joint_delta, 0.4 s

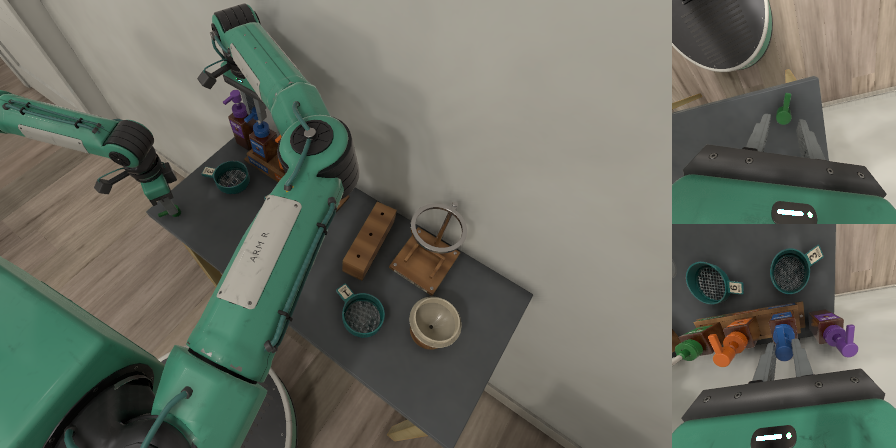R joints 97 -4 -98 55 -80 86 -115, 680 106 968, 0 1 -100, 12 99 1, 24. L joints 75 55 -93 128 74 -83 41, 431 221 828, 0 -1 -100, 54 84 -1, 40. Torso joints 591. Base. Camera 175 -392 1617, 44 25 -86, 49 -87 0

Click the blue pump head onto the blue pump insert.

R483494492488493489493488 L500499500496502501497501 B500500500
